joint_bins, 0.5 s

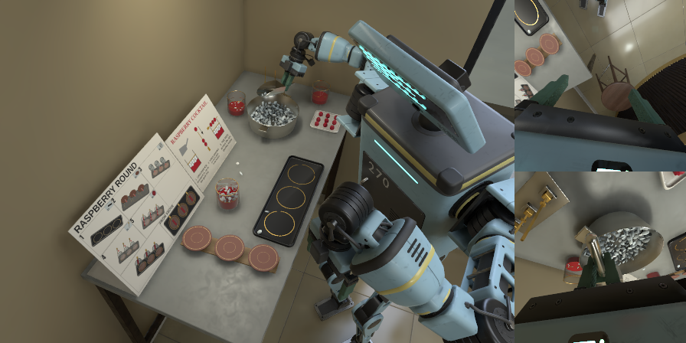R joints 115 140 -97 83 -74 81 109, 25 -739 994, 45 11 -89, -21 98 1, 15. L joints 115 35 -70 95 104 -115 65, 439 180 1248, 0 0 -100, 1 100 0, 110. Torso joints 500. Base. Camera 747 465 1970, -30 -61 -74, -90 43 1

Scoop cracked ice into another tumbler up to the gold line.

129 128 128 126 129 129 126 0 129 128 129 131 129 128 131 255 128 178 127 93
